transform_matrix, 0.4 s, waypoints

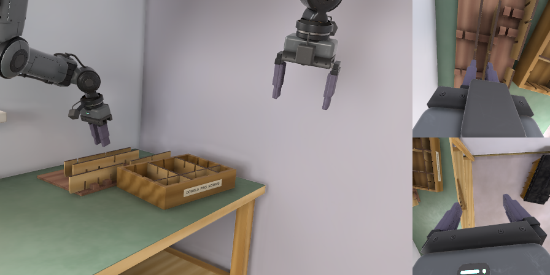R 520 -37 336, 12 19 -97, 56 -82 -9, 94. L 299 605 99, 27 11 -96, 40 -92 1, 24. Base. Camera -81 -644 420, 52 83 -22, 86 -51 8
right matrix: 0.818 0.562 0.120 0.520 0.537 -0.822 0.189 -0.037 0.205 -0.090 -0.975 0.336; gripper: 0.094
left matrix: 0.876 0.398 0.271 0.299 0.383 -0.917 0.110 0.605 0.292 0.007 -0.956 0.099; gripper: 0.024
base: 0.000 0.000 0.000

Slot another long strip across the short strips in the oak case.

right matrix: 0.818 0.562 0.121 0.520 0.537 -0.822 0.188 -0.038 0.205 -0.089 -0.975 0.336
left matrix: 0.865 0.407 0.295 0.288 0.386 -0.914 0.127 0.619 0.321 0.004 -0.947 0.090
